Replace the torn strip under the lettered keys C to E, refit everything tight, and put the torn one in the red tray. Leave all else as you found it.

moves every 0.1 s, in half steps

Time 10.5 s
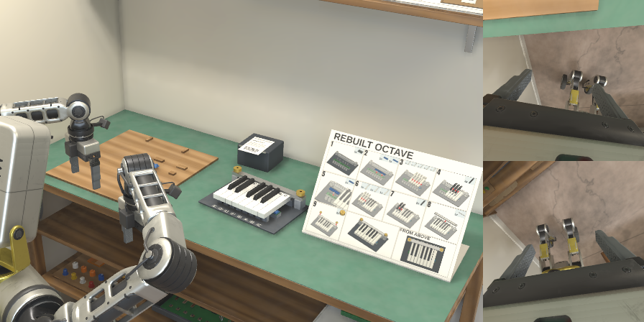C527 R448723565500600500566500425110e471683498 L395726655500600500566500424110e326680636

hold
R500496500 L500496500
R500488500e500488500 L500488500e500488500
R500476500e500476500 L500476500e500476500
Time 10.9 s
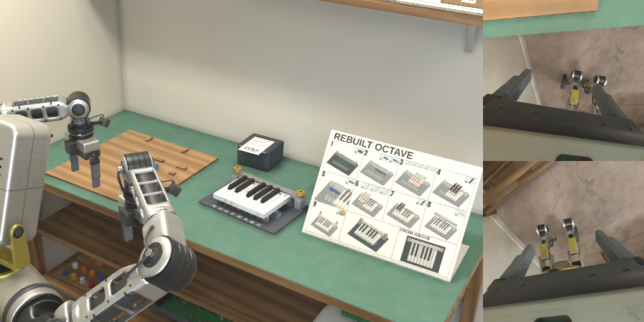C527 R448721565500600500566500425110e471682499 L395724655500600500565500424110e326679636

R500466500e500466500 L500466500e500466500
R500458500e500460500 L500458500e500460500
R500450500e498456500 L500450500e502454498
R500450500e498456500 L500450500e502456498
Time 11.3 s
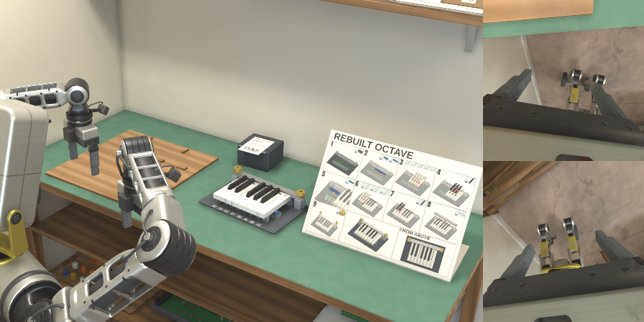C527 R448713565500600500566500424110e471673499 L395716655500600500565500424110e326670636

R500456500e500458500 L500456500e500460500
R500460500e500460500 L500462500e500460500
R500462500e500460500 L500462500e500460500
R500462500e500460500 L500462500e500460500
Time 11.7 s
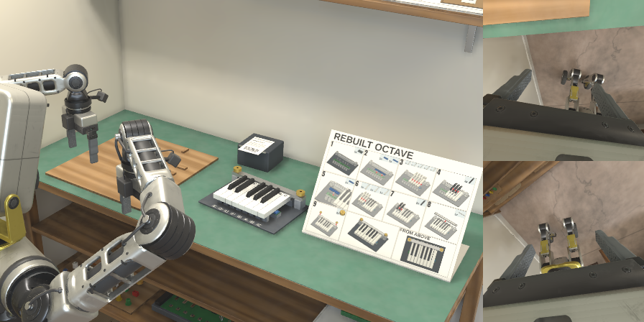C527 R448702565500600500566500424110e471664499 L395705655500600500565500424110e326661636

R500462500e500460500 L500460500e500460500
R500460500e500460500 L500460500e500460500
R500462500e502460500 L500462500e500460500
R500458500e500460500 L500458500e500458500
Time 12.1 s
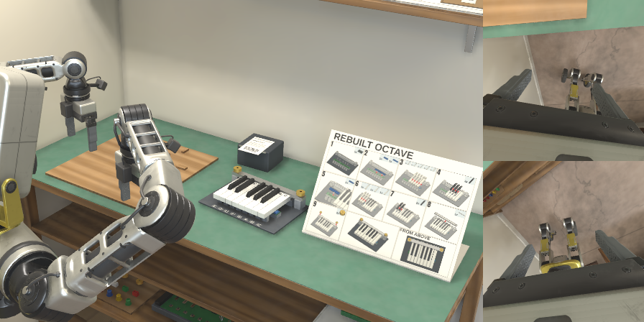C527 R448694565500600500566500425110e471655499 L395696655500600500566500424110e326652636

R500458500e500460500 L500458500e500460500
R498460500e500460500 L500460500e500460500
R498462500e500460500 L500462500e500460500
R500462500e500460500 L500462500e500460500
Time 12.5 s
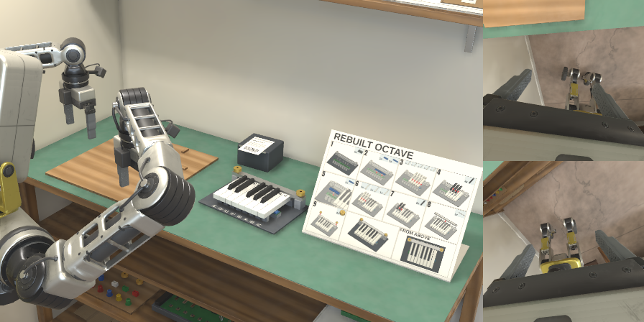C527 R448684565500600500566500425110e471646499 L395687655500600500566500424110e326643636

R500460500e500460500 L500460500e500460500
R500462500e500460500 L500462500e500462502
R500470500e502462500 L500470500e498464504
R500482500e504472498 L500482500e498472502
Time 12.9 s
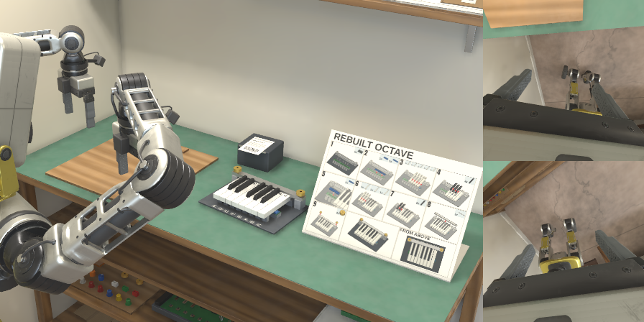C527 R448677565500600500566500425110e471637499 L395680655500600500565500424110e326635636

hold
R502498500
hold
hold
hold
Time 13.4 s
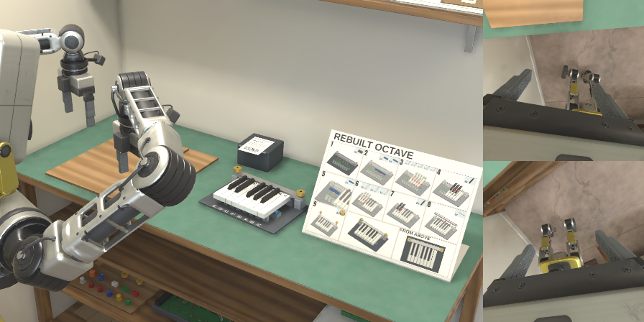C527 R448677565500600500566500425110e471636498 L395680655500600500566500424110e326633636

hold
B503500496
B508500489
B514500480
L504500500 B519499472
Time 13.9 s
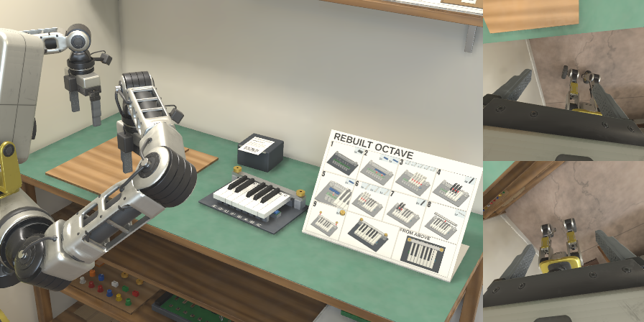C527 R450677565500600500564500423110e473636497 L399680656500600500564500423110e332633639

B524499464
B529499457
B534499450
R502500500 B539498444
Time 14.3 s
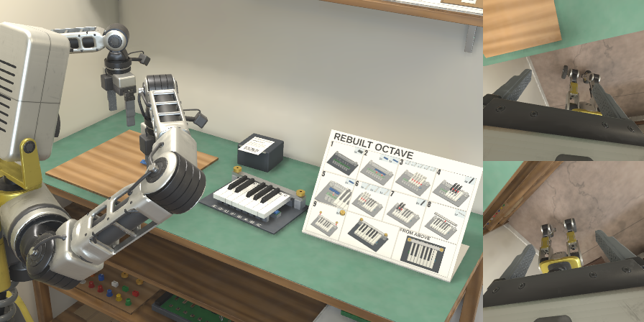C527 R464677562500600500553500415110e477636492 L427679659500600500553500415110e356633651

L504500500 B542498439
B545497434
R500500498 B548497429
B551496425
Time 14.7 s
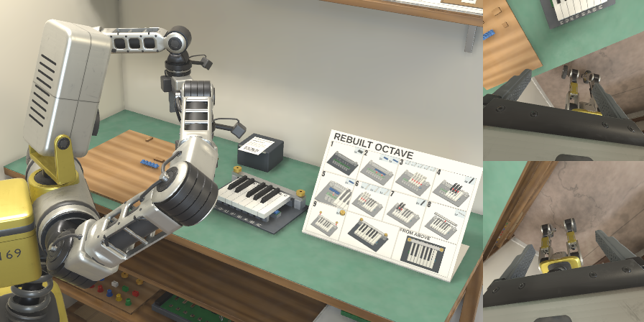C527 R484677553500600500534500406110e482636482 L467679656500600500534500406110e396633662

B553496422
B555496420
L500500498 B555496419
B555496419
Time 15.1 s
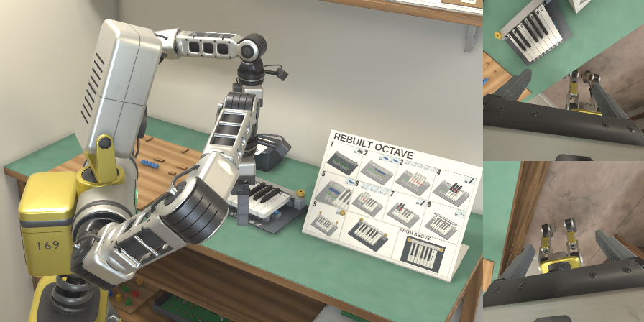C527 R505677538500600500511500401110e486636469 L514680642500600500511500401110e446633665

B555496419
B555496420
B553496422
B551496425
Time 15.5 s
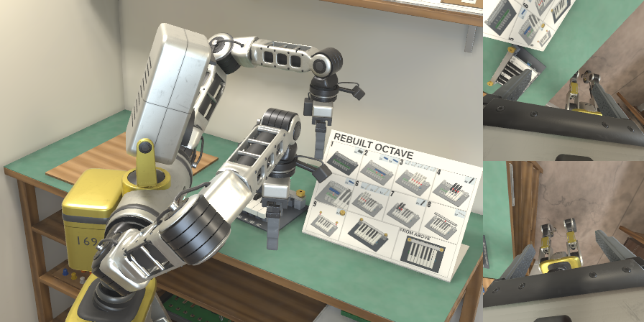C527 R523677518500600500486500401110e487636456 L556680616500600500486500401110e496633656

B548497429
B545497434
B542498439
B538498444
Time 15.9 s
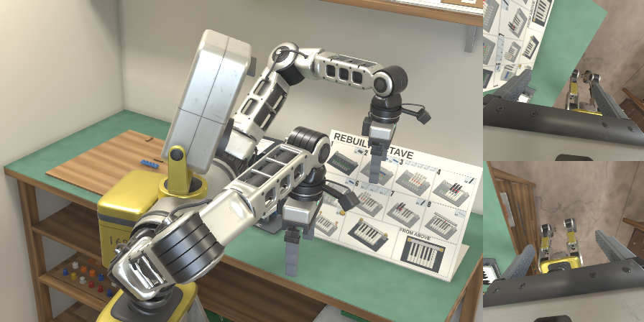C527 R532677498500600500466500406110e485636445 L586680587500600500466500406110e535633638

B533498450
B529499458
L498498502 B524500465
B519500472
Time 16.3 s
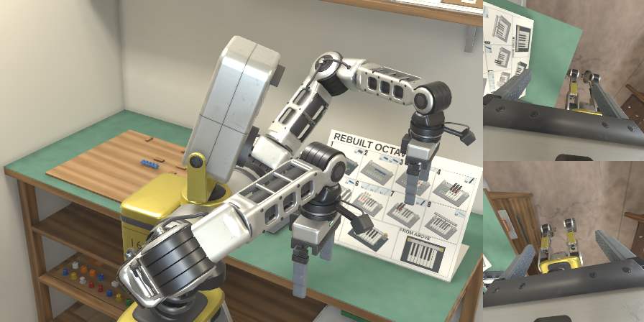C527 R537677484500600500454500411110e483636438 L601680566500600500453500411110e558633623

R500500502 B513499480
L498500502 B508500489
R500500502 L498500504 B502500496
B494500500
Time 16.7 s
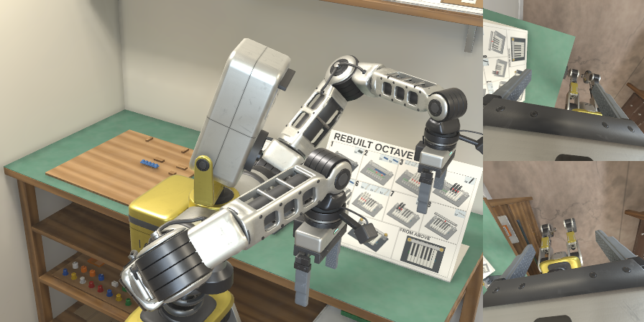C527 R537677480500600500450500413110e482636436 L605680559500600500450500413110e565633618

B484500501
L496498500 B475500500
B466500499
B458500499
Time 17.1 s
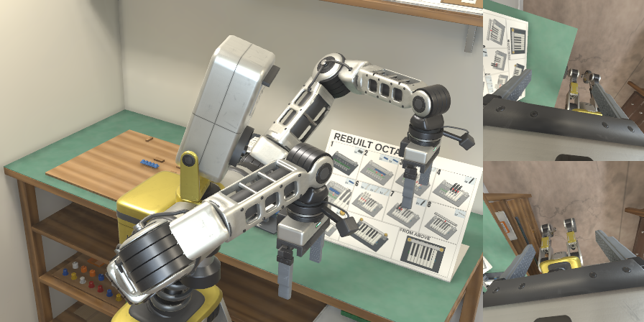C527 R529677485500600500450500413110e473636441 L597680564500600500450500413110e556633623

B451500500
B445500500
B440500500
B436500500
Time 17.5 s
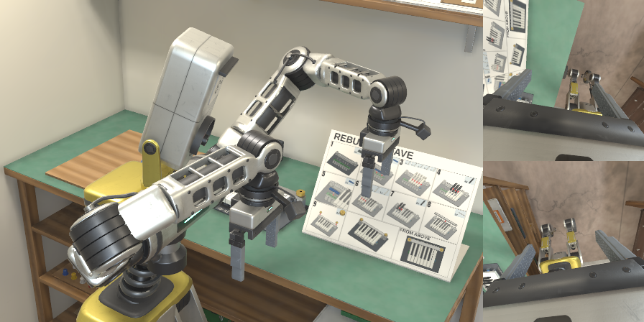C527 R508677497500600500450500413110e452636453 L576680576500600500450500413110e535633635

B433500500
B432500499
B432500499
B434500500
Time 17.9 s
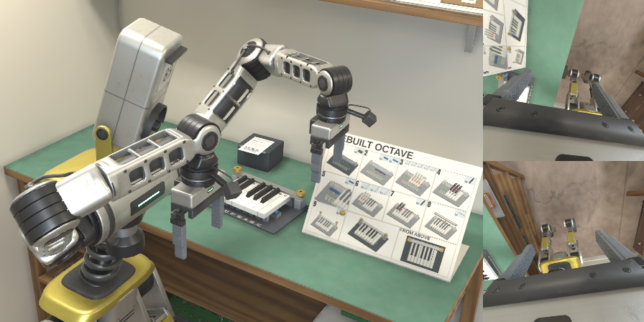C527 R482677512500600500450500413110e426636468 L550680591500600500450500414110e509633650

B437500500
B441500500
B446500500
B453500500
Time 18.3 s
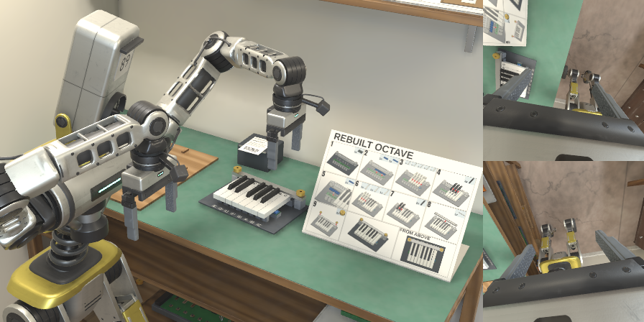C527 R459677525500600500450500413110e403636481 L527680604500600500450500413110e486633663

B461500499
B469500499
B477500500
B487500500
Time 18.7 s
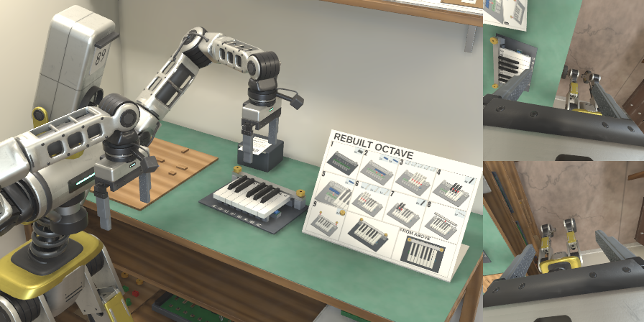C527 R447677532500600500450500414110e391636488 L515680611500600500450500414110e474633671

hold
hold
hold
hold
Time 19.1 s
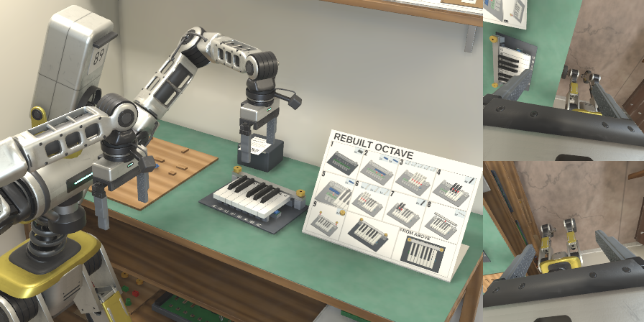C527 R446677533500600500450500414110e390636489 L514680612500600500450500414110e473633671

hold
hold
L499510514500498500460
L498520532500496500460
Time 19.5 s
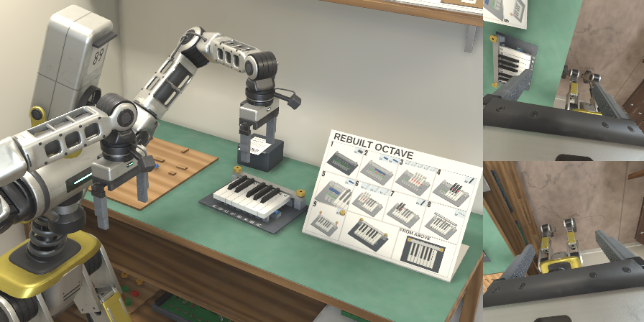C527 R446677533500600500450500414110e390636489 L513680612500600500450500414110e473634672

L497536558500494500460
L498550578500492500460
L498558592500492500468
L495560598500490500500
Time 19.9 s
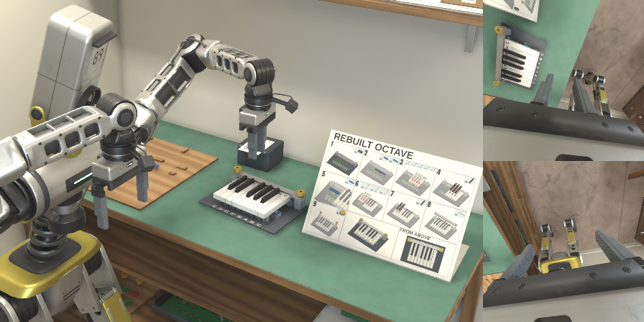C527 R445677533500600500450500414110e390636489 L513690629500600500455500411036e470644687

L495562600500490502500
L496560594500490502500
L497542564502494500500
L499520530
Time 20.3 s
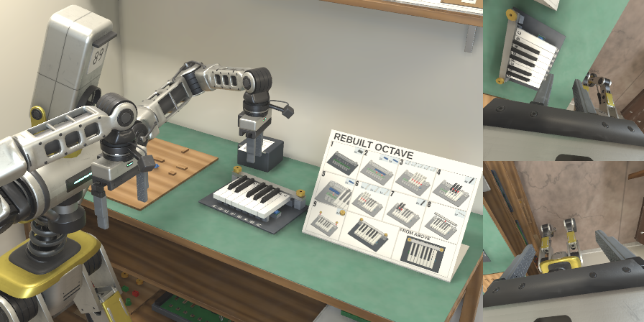C527 R446677533500600500450500414110e390636489 L512702647500600498461499408036e468668701

L497508516
L499508516502498500500
L499510518
L499508514e504530502
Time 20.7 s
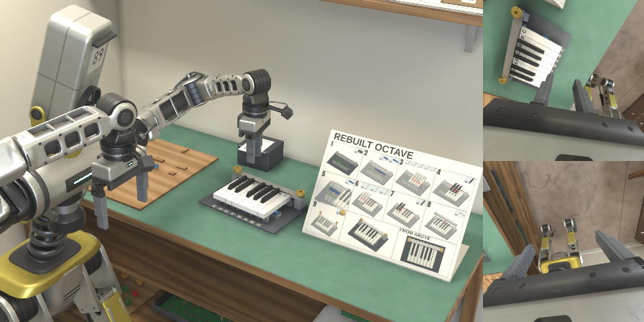C527 R445677533500600500450500414110e390636489 L512704651500600499462500408036e469678702

L500508510e492498506
L499508514502498500500e481484511
L499510518e477478511
L499510518500498500500e473470511
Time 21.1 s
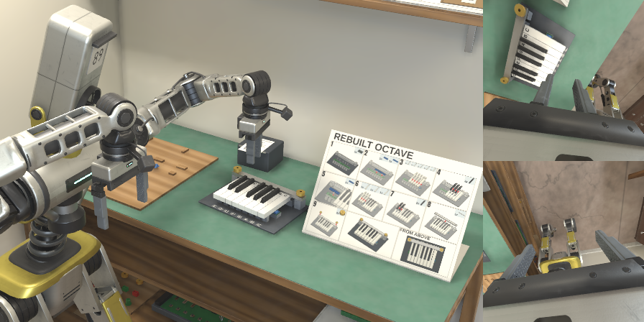C527 R445677533500600500450500414110e390636489 L512706654500600500462500407036e466676704

L499510516
L499510514500498500500
L499510514
L499518530500496500500
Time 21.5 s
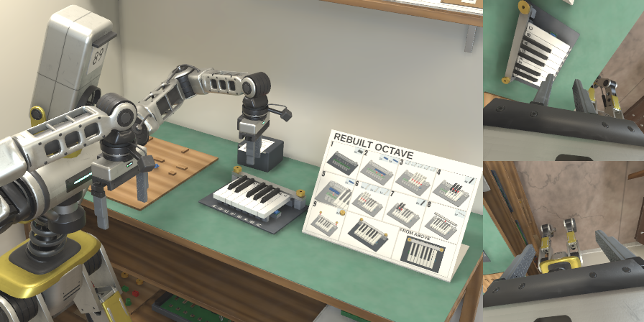C527 R445677533500600500450500414110e390636489 L512709657500600500464500407036e461670705

L497540564500492500500
L496556590500490500500
L496558594500492500500
L496550578500492500500
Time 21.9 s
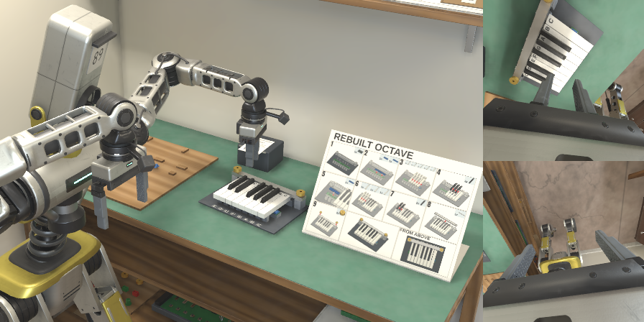C527 R445677533500600500450500414110e390636489 L511719674500600500469500405036e448661708

L497534554
L498518532
L499506514500498500500
L500502504
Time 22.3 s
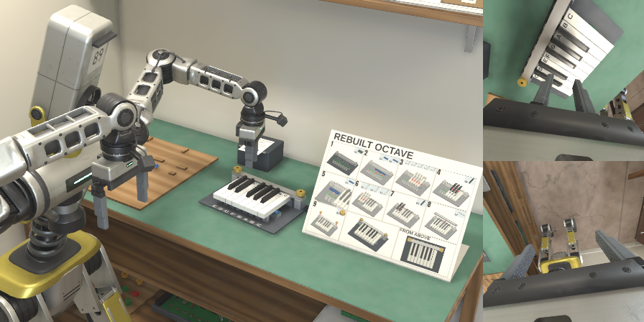C527 R445677533500600500450500414110e390636489 L510724682500600499472499404036e444660708

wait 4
L500500498
hold
hold
L498502506500514500500
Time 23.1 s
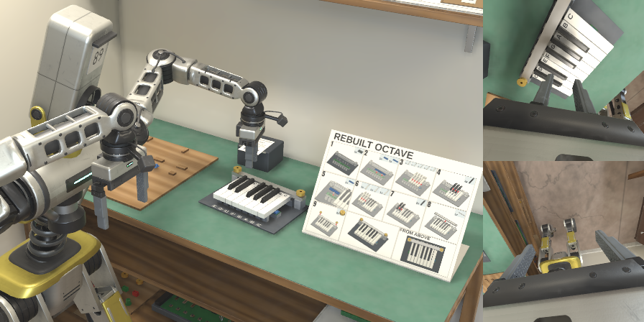C527 R445677533500600500450500414110e390636489 L511725682500600500472499404036e444660708

L495506516500530498500
L491510530500550498500
L486514539500570500500
L484518545500584500500
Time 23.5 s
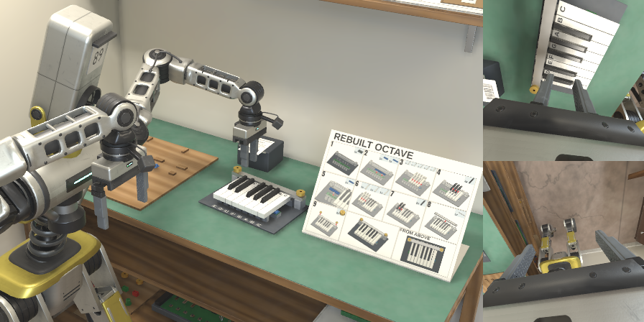C527 R445677533500600500450500414110e390636489 L509726686500600500446500416036e440660709

L484518549500590500500
L484518549502590500500
L482518549500590500500
L482518549500590500500
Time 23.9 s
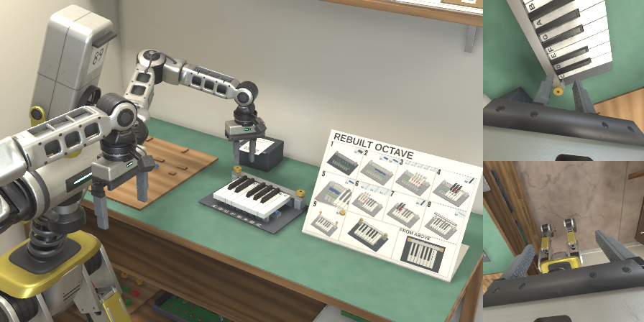C527 R445677533500600500450500414110e390636489 L505731698500600500403499476036e435662710

L484518549500590498500
L486518545500586498500
L486516543502580500500
L488512533502560500500
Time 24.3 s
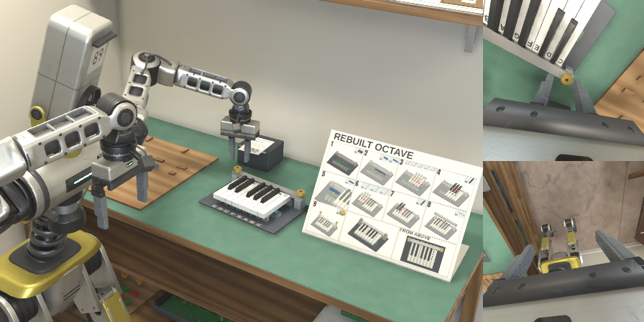C527 R445677533500600500450500414110e390636489 L502734708500600499406500533036e431664711

L493508520500538500500
L496504510500520500500
hold
hold
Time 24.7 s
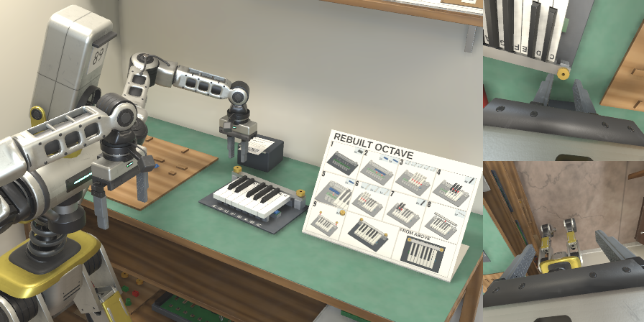C527 R445677533500600500450500414110e390636489 L500736712500600500417500556036e430664711

hold
L500508498
L500520498
L500530500
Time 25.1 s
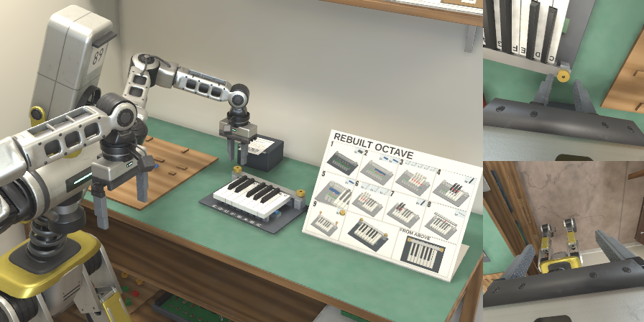C527 R445677533500600500450500414110e390636489 L500739711500600500417500556036e430665711

L502536500
L500534500
L500528500
L500518500
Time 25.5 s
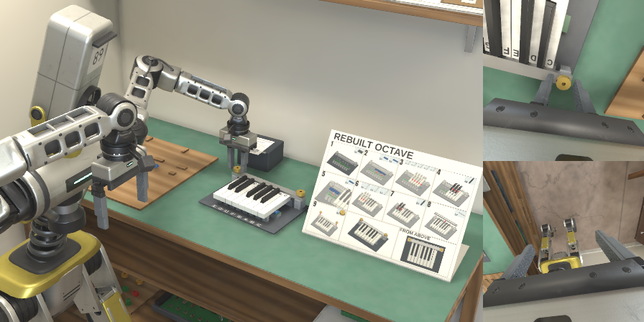C527 R445677533500600500450500414110e390636489 L500745711500600500417500556036e432666712

L500510500
hold
hold
hold
L500500500500450500464
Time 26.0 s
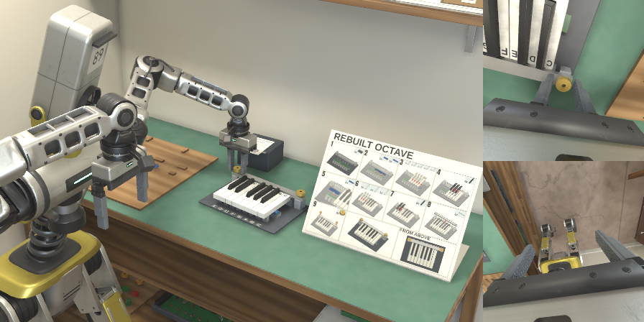C527 R445677533500600500450500414110e390636489 L500746711500600500417500556036e433666712

L500500500500400500500e504496498
L500500500500382502500
L500500500500382500500
L500500500500382500500
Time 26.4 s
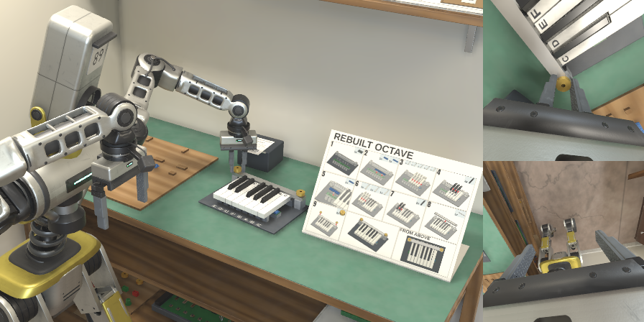C527 R445677533500600500450500414110e390636489 L500746711500600500403500477025e433664711

L500500500500382500500
L500500500500382500500
L498500500500382502500
L498500500500382502500e504488496
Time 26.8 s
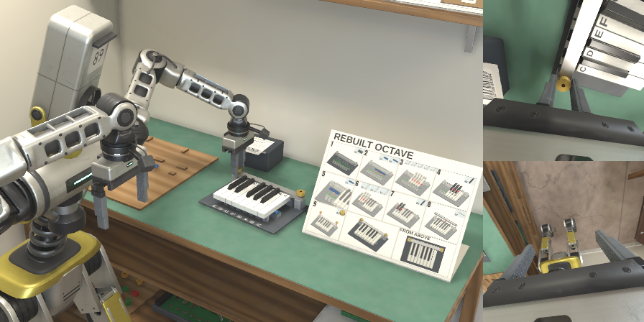C527 R445677533500600500450500414110e390636489 L501746712500600500457500410024e435661710

L498500500500382502500
L498500498500382502500
L498500498500382500500
L498500498500382500500
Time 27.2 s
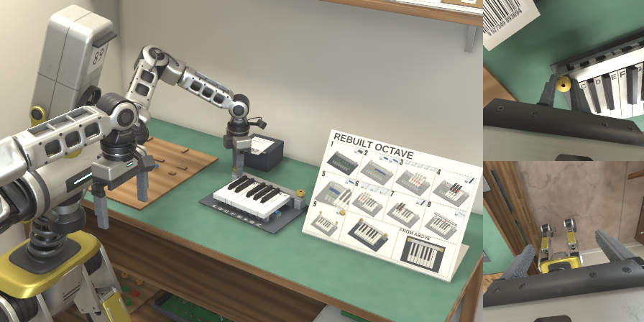C527 R446677533500600500450500414110e390636489 L501746712500600500543500410024e437658709

L498500498500382502500
L498500496500382502500
L498500496500384500500
L498500496500384500500
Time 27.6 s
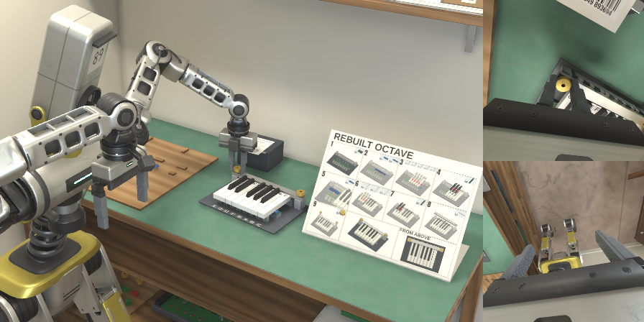C527 R445677533500600500450500414110e390636489 L500746712500600500597500477024e439654707

L500500496500382500500
L500500496500382500500
L500500496500382500500
L500500496500382500500
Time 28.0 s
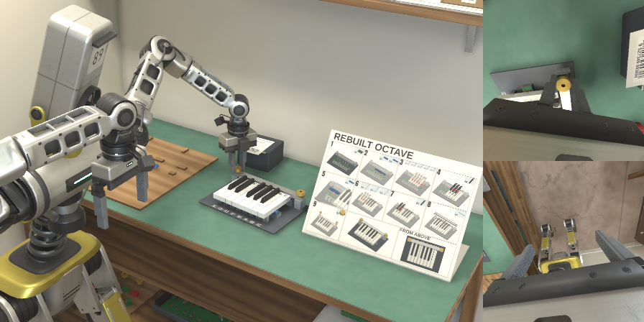C527 R445677533500600500450500414110e390636489 L500746712500600500585500553024e443649704

L502500496500390500500e515484489
L502500496500432500500
L502500496500476500500
hold
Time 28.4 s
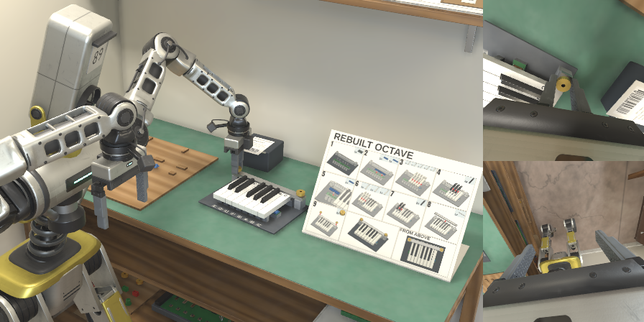C527 R445677533500600500450500414110e390636489 L500746712499600500536500593024e445647702

hold
L502500498498550498510
L502500498498598500506
L500500498500614500500
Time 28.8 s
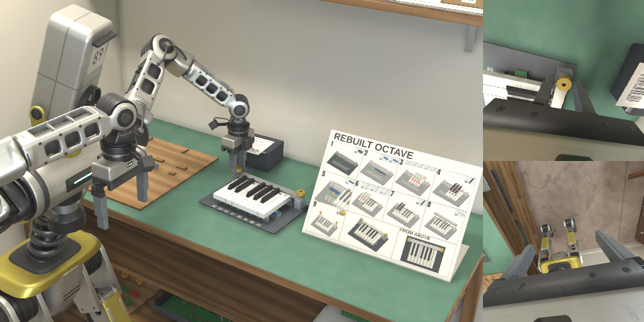C527 R445677533500600500450500414110e390636489 L500746711500600500558500581034e443649704

L500500500500614500500
L500500500500614500500
L500500500500614500500
L500500500498614500500
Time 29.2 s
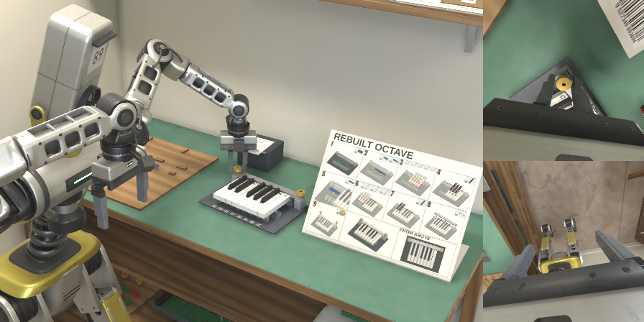C527 R445677533500600500450500414110e390636489 L500746711500600500600500508030e439653707

L500500500498614500500
L500500500500614500500
L500500500500614500500
L500500500500614500500
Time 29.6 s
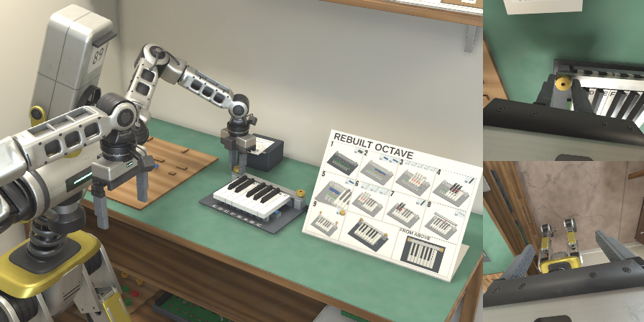C527 R445677533500600500450500414110e390636489 L500746711500600500571500429030e437657709

L500500500500614500500
L500500500500612500500
L500500500500612500500
L500500500500614500500
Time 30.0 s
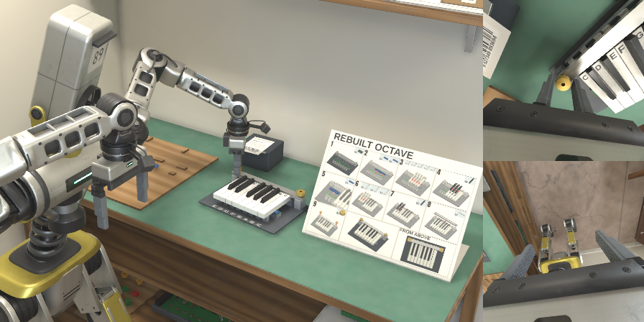C527 R445677533500600500450500414110e390636489 L500746711500600500482500402030e435661710

L500502500500614500500
L500502500500614500500
L500500500500614500500
L500498500500614500500
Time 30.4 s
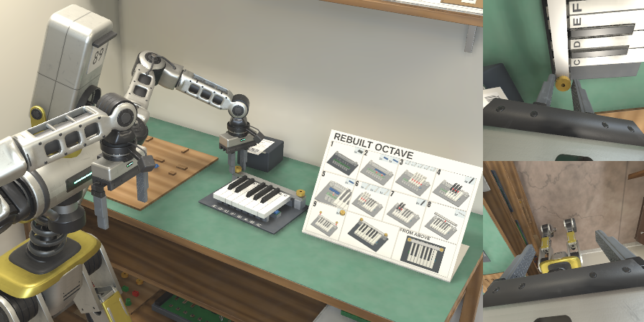C527 R445677533500600500450500414110e390636489 L500746712500600500419500441030e434663711

L500500500500614500500
L500500500500614500500
L500500500500614500500e496516504
L500500500500614500500
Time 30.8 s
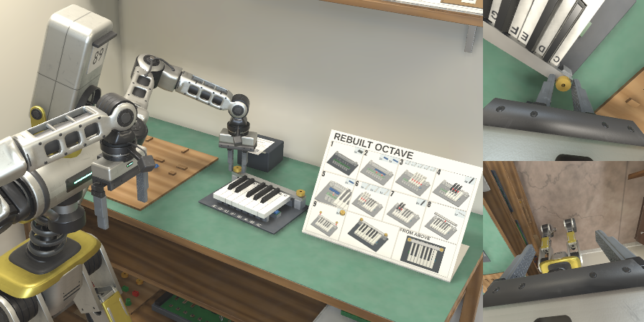C527 R445677533500600500450500414110e390636489 L500746712500600500406500534030e433666712

L500500500500614500500
L500500500500612500500
L500500500500604500500
L500500500498566500500
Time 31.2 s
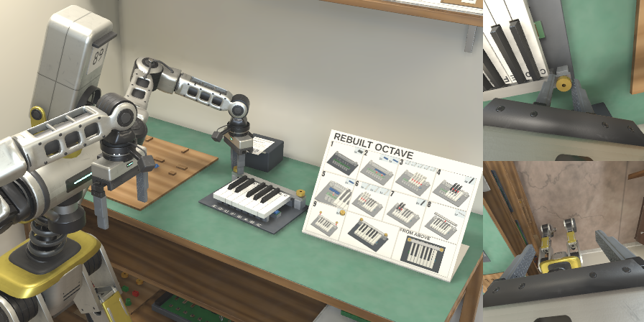C527 R445677533500600500450500414110e390636489 L500746711500600500462500592030e432668712

L500500500498524500500
hold
hold
L500500500502452500469
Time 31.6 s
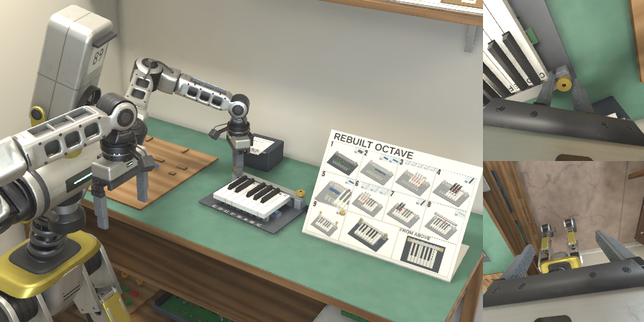C527 R445677533500600500450500414110e390636489 L500746711500600500472500596030e432668712

L500500500502404500500e500498500
L500500498500386500500
L500500498500386500500
L500500498500386500500
